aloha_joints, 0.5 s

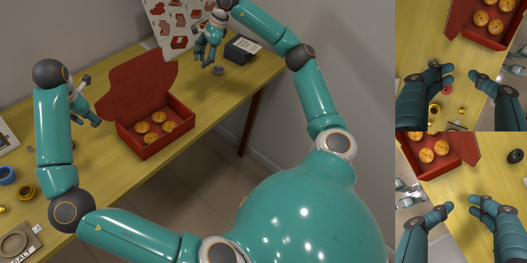R joints 121 65 -56 69 -80 103 -122, 622 -229 201, 14 24 -96, 92 -38 4, 24, tips 0 -21 146, 12 20 147, -12 20 147. L joints 118 61 -48 66 -86 107 -123, 629 223 200, 14 -23 -96, -93 -36 -5, 23, tips 0 21 145, 12 -19 146, -12 -20 146. Torso joints 365. Base. Camera 10 410 883, 43 -46 -78, -68 -73 5
[2.055, 1.064, -0.839, 1.159, -1.508, 1.859, -2.151, 0.18, 0.000, 0.021, 0.145, 0.012, -0.019, 0.146, -0.012, -0.020, 0.146, 2.106, 1.134, -0.971, 1.196, -1.394, 1.793, -2.128, 0.19, 0.000, -0.021, 0.146, 0.012, 0.020, 0.147, -0.012, 0.020, 0.147, 0.365, 0.000, 0.000, 0.000]

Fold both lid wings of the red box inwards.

[2.210, 0.857, -0.973, 0.749, -1.535, 1.824, -2.642, 0.19, 0.000, 0.021, 0.145, 0.012, -0.020, 0.146, -0.012, -0.020, 0.146, 2.226, 0.862, -1.018, 0.733, -1.483, 1.808, -2.655, 0.19, 0.000, -0.021, 0.146, 0.012, 0.020, 0.147, -0.012, 0.020, 0.146, 0.365, 0.000, 0.000, 0.000]
